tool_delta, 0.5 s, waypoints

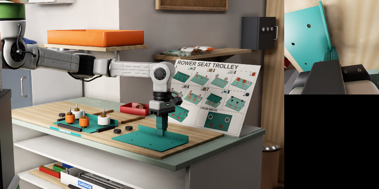R 73 418 1561, 0 100 0, 67 0 74, 5. Base. Camera 449, 0 17 98, 100 0 0

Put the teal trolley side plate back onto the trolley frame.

R516500421500500500495
